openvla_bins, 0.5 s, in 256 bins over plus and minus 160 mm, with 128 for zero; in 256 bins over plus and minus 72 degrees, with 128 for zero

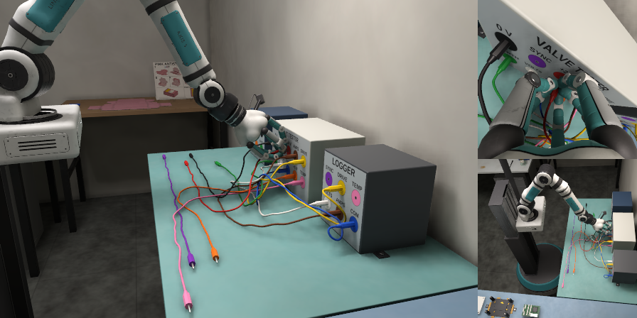R 113 -23 1040, 75 56 36, 4 51 -86, 6, tips 0 -10 142, 12 -4 143, 5 8 141, -6 12 144, -12 -7 144. Base. Camera 393, -1 -96 -29

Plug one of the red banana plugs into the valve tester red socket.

128 128 128 130 131 120 22 128 133 124 121 130 118 124 122 121 132 122 119 134 131 118 128 128 128
